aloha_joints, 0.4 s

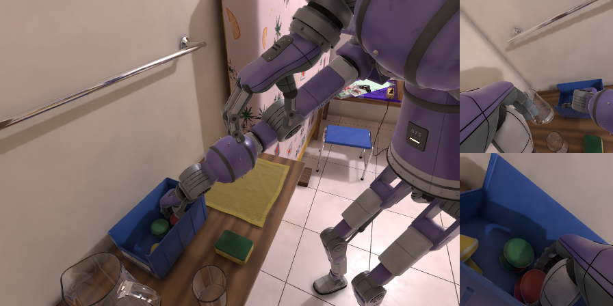R joints 78 -1 -36 29 -7 -66 72, 674 -163 30, -3 -1 -100, 72 -70 -1, 45, tips 16 13 125, 21 73 126, 4 73 126, -12 67 122. L joints 125 32 -72 114 -107 97 -108, 475 35 431, 0 -1 -100, -99 13 0, 69, tips 15 -5 124, 21 -89 125, 4 -89 125, -12 -89 122. Torso joints 453. Camera 610 345 622, -19 -79 -59, -96 28 -7
[2.181, 0.562, -1.262, 1.991, -1.868, 1.690, -1.893, 0.72, 0.015, -0.005, 0.124, 0.021, -0.089, 0.125, 0.004, -0.089, 0.125, -0.012, -0.089, 0.122, 1.364, -0.018, -0.633, 0.501, -0.118, -1.155, 1.263, 0.47, 0.016, 0.013, 0.125, 0.021, 0.073, 0.126, 0.004, 0.073, 0.126, -0.012, 0.067, 0.122, 0.453]

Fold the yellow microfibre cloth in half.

[2.119, 0.588, -1.266, 2.044, -1.889, 1.603, -1.967, 0.59, 0.015, -0.008, 0.124, 0.021, -0.085, 0.126, 0.004, -0.085, 0.125, -0.012, -0.086, 0.122, 1.343, 0.010, -0.625, 0.608, -0.111, -1.228, 1.241, 0.68, 0.015, 0.006, 0.125, 0.021, 0.086, 0.126, 0.004, 0.086, 0.126, -0.012, 0.087, 0.122, 0.453]
